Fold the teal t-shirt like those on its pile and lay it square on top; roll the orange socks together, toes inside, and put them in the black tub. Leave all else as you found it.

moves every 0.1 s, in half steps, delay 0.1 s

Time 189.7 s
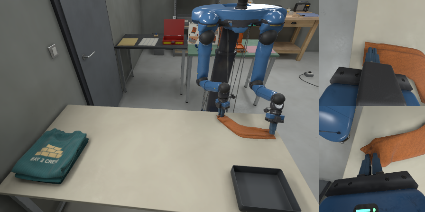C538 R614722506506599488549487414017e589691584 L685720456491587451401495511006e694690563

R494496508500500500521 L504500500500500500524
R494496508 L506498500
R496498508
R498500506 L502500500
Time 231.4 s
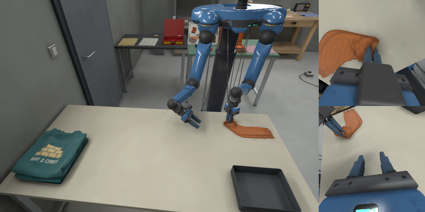C538 R567713472578553468462500408045e566683558 L623721488493598484448510585008e675686558

L507478490517496521500
L509478490521494523500
L511480487521494523500
L513482485521492523500
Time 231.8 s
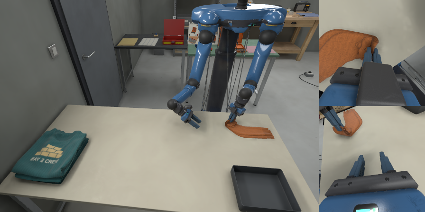C538 R567713472578553468462500408045e566683558 L625717486477597497445489583008e677685553

L513484487521492521500
L511486487519492519500
L509488488515494517500
L509492490513496513500
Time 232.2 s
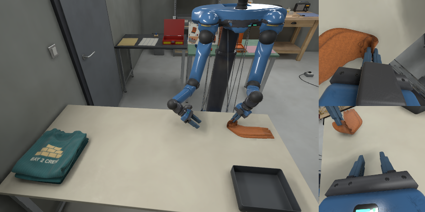C538 R567713472578553468462500408045e566683558 L628713483462592510443469576008e680684547

hold
L502498498502498502500
hold
hold
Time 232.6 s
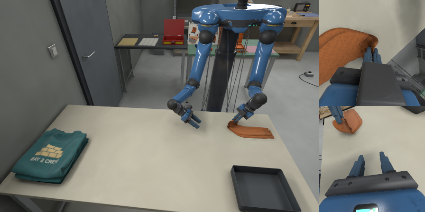C538 R567713472578553468462500408045e566683558 L629713481457590513444462574008e681683545

L504498498504498504500
L506496496508496508500
L508496492513494511500
L509496490515494511500
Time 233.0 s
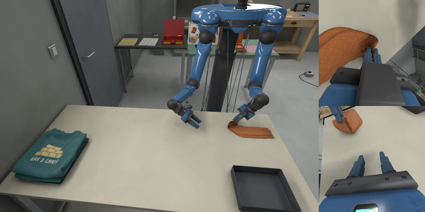C538 R567713472578553468462500408045e566683558 L629712481454587516444457571008e682683544

L511496489517492513500
L511498487519492515500
L513500487519492517500
L515502487519492517500
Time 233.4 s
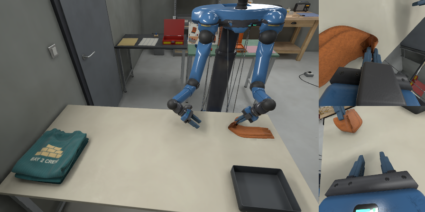C538 R567713472578553468462500408045e566683558 L632712478444579524445442561008e684681540

L515506485517492517500
L515508485517492517500
L513510489517492517500
L511512489515492517500
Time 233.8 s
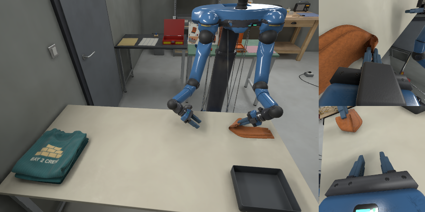C538 R567713472578553468462500408045e566683558 L635713475432567531451428548008e687679536

L510514492513494513495
L510514494511494511500
L508514494509496512500
L506512496508496510500
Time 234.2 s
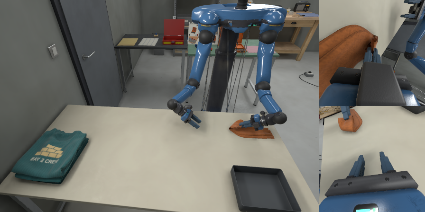C538 R567713472578553468462500408045e566683558 L637716473424556533457419539005e690678533

hold
hold
hold
hold
hold
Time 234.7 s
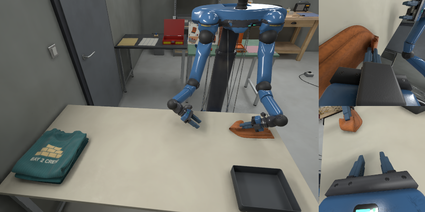C538 R567713472578553468462500408045e566683558 L638717473422553534459416536005e691677532

L502504500500500500510
L504506498500500500516
L502502498
L500496500500500500520
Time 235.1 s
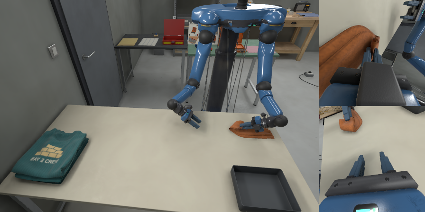C538 R567713472578553468462500408045e566683558 L638718472422553534459416536017e691677532

L496492504
L496492504
L500492502
L506492498
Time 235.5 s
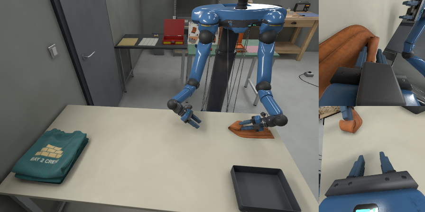C538 R567713472578553468462500408045e566683558 L638717473422553534459417536031e690677532

L514490495498500498500
L518488493496502494503
L520486493496502492500
L518486493494500490504
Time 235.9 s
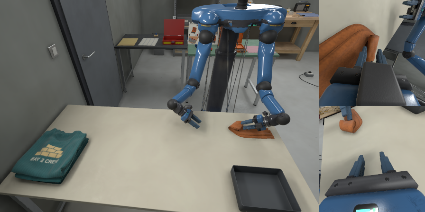C538 R567713472578553468462500408045e566683558 L641715472424556533457418538031e691677532

L512488495489500489500
L504486498487502485500
L496486502485502479500
L492486504481502477505
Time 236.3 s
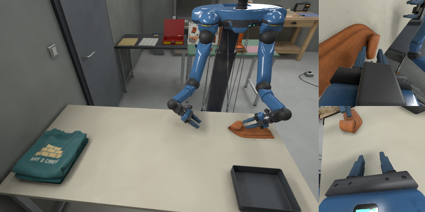C538 R567713472578553468462500408045e566683558 L643712471431566528449427545035e691678533

L488488505479502475500
L486488505481502473500
L484490507481502473500
L482492509479504473505
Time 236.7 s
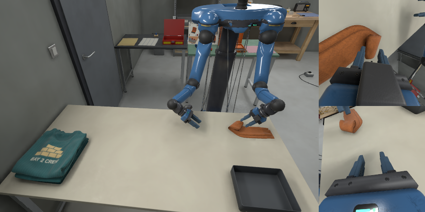C538 R567713472578553468462500408045e566683558 L640709472446582518437446556040e687680537

L484494509479504473500
L484496507479502471503
L486498507479502471500
L486500507479502473500
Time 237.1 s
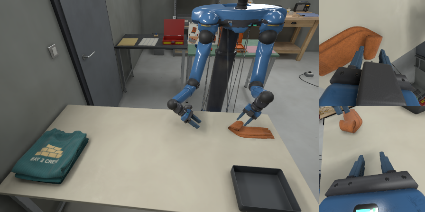C538 R567713472578553468462500408045e566683558 L637708473465594504429471564048e682681541

L488502507479502475500
L488504507479502475505
L488506507481502477500
L490506504483502479500
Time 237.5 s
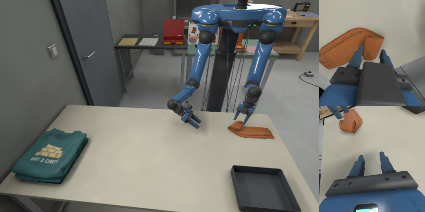C538 R567713472578553468462500408045e566683558 L634709475484598489427496568053e678683546

L490506504485502481500
L490506504485502481504
L492506504487500483500
L494506504489500487500
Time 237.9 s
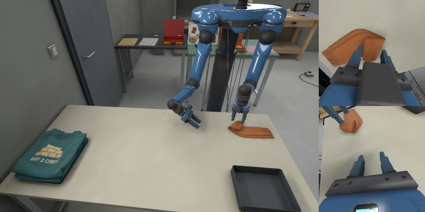C538 R567713472578553468462500408045e566683558 L632710476498597477428515568057e675684550

hold
hold
L500500498500500500500
hold
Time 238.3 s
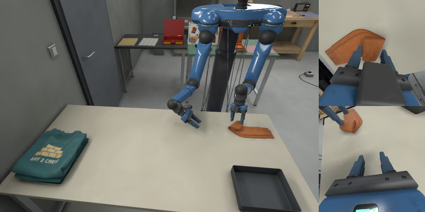C538 R567713472578553468462500408045e566683558 L631711476503596474429520568057e674684552

L498500500500500500497
L496502504500502498500
L494506506502504498493
L492510508502506496500
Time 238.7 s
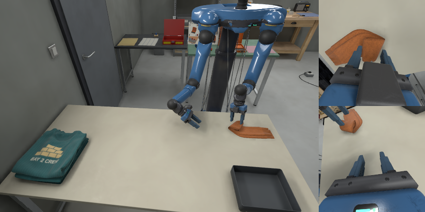C538 R567713472578553468462500408045e566683558 L631712476503596474430521568057e673684552

L492514506502506496491
L494518506502506496500
L496522504502506496500
L498524504
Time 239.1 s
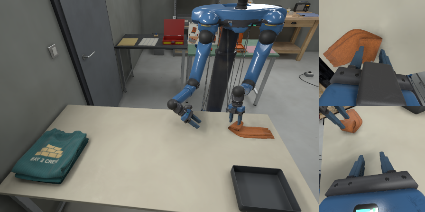C538 R567713472578553468462500408045e566683558 L629715478505597475434522572048e673684552

L498526504500502498500
L500524502
L500518500
L500510500
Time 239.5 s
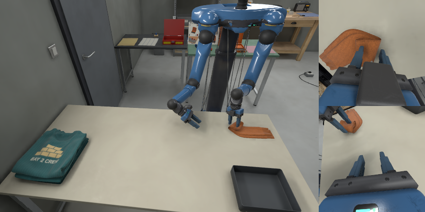C538 R567713472578553468462500408045e566683558 L629721478506597475435523573048e673684554

hold
hold
L500500500
L500502500
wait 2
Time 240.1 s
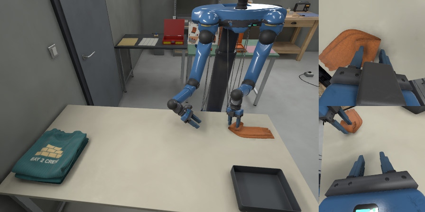C538 R567713472578553468462500408045e566683558 L629722478506597475435523573048e673684554

L500500500500500500491
L502500498
L504500496500500500483
L504500496
L504500496500500500486
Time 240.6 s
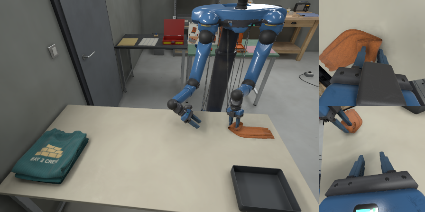C538 R567713472578553468462500408045e566683558 L630722478506597475435523573031e673684554

L504500496
L504500496500500500490
L504500496500500500490
L504502496500500500494
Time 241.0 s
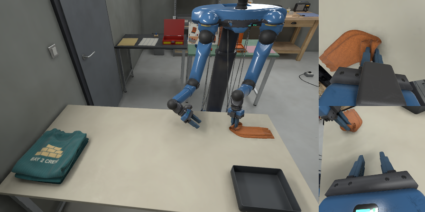C538 R567713472578553468462500408045e566683558 L630722477506597475435523573014e673684553

L504502496
L504500496500500500495
L504500496500500500495
L504502496500502500495
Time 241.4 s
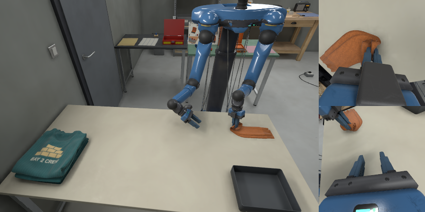C538 R567713472578553468462500408045e566683558 L631722476506597475435523573009e674684553

L502502498500502500495
L502500500500500500495
L500502500
hold
hold
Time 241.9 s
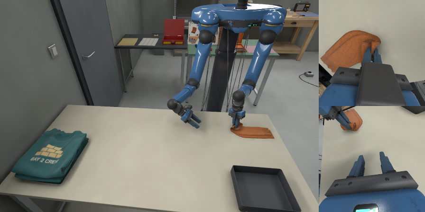C538 R567713472578553468462500408045e566683558 L631722475506597475436523573009e674684553

hold
hold
L504496498504498506500
L506490496507496512500
L506486496509496514500
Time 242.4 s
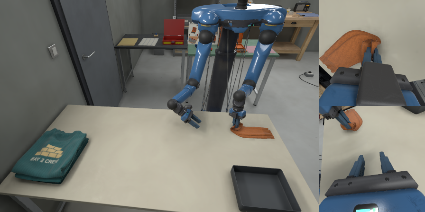C538 R567713472578553468462500408045e566683558 L632721475503597477434519573009e674684552

L506484496511496515500
L510484496513494517500
L510484496513494519500
L512482493515492521500
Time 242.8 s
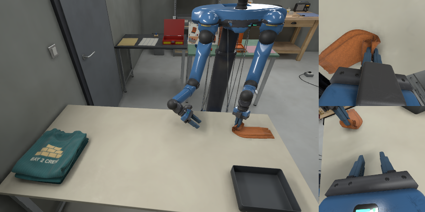C538 R567713472578553468462500408045e566683558 L633718474492599485430505571009e676684549

L514482491515488523500
L514482491515486525500
L516482491515484525500
L518482491515484525500
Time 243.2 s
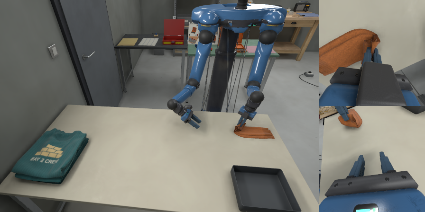C538 R567713472578553468462500408045e566683558 L636714472475597495425484564009e679683546

L518486491515484527500
L520490491515482527500
L520496491513480527500
L520500491513480529500
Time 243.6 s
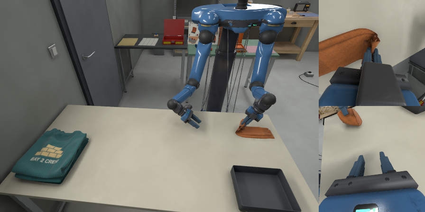C538 R567713472578553468462500408045e566683558 L640712470457590501423462551009e684682543

L522500491511480529500
L522498491511480527500
L522500491511480527500
L520502491509482528500
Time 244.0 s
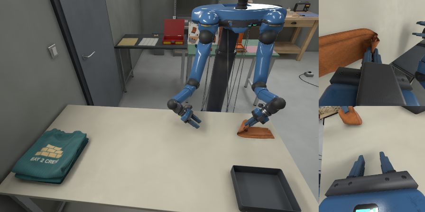C538 R567713472578553468462500408045e566683558 L645712468438579501426442535009e690684544

L518504495509486526500
L516506495509488524500
L514510495509488524500
L512512495507490522500
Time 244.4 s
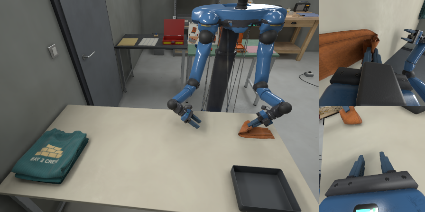C538 R567713472578553468462500408045e566683558 L649713466424565499436427523008e694684546

L510512498505492520500
L510514498505494516500
L510512498505494514500
L506506500
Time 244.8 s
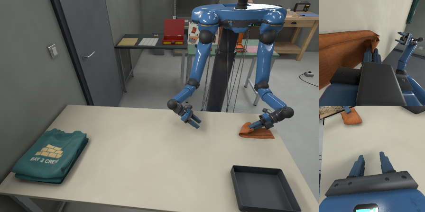C538 R567713472578553468462500408045e566683558 L651716466416555497446418516008e696685547

hold
hold
hold
hold
L504500500502498502500
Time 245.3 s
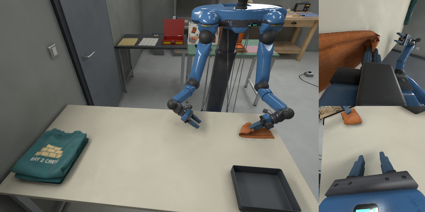C538 R567713472578553468462500408045e566683558 L652716466415553496447416515008e697685548

L510500500
L514502499
L516502499500498504500
L514502501
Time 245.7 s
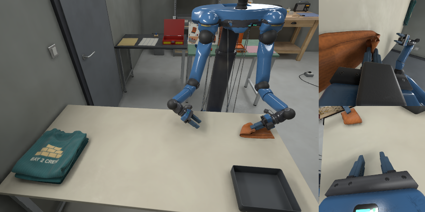C538 R567713472578553468462500408045e566683558 L654717465415552496448416514008e697685548

L510502502
L506500500
hold
hold
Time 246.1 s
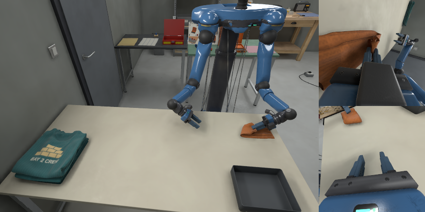C538 R567713472578553468462500408045e566683558 L656717465414551495449415513008e698685548

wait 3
L502500500500500500510
L502502500500500500515
L500498502
L498494502502500502525
L496492502
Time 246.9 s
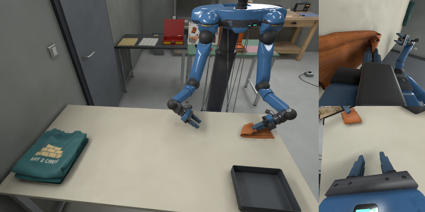C538 R567713472578553468462500408045e566683558 L656717465414551495449415513008e698685548

L496492500500500500500
L500492500
L506492502
L514490501498500498500
